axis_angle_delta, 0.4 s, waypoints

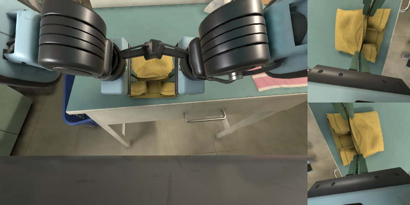R 461 -56 844, 46 20 -87, 89 0 46, 5. L 461 61 844, 46 -18 -87, -88 1 -47, 5. Base. Head 0 62. Camera 225 0 1130, 47 0 -88, 0 -100 0

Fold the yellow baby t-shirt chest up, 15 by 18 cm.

right position: -0.3 0.0 -0.8; rotation: 0.03 1.00 -0.01 1.7; gripper: 0.9
left position: 0.1 0.0 -0.7; rotation: -0.01 1.00 -0.02 1.7; gripper: 0.9
base: 0.1 0.0 0.0
head: -0.3 -0.8
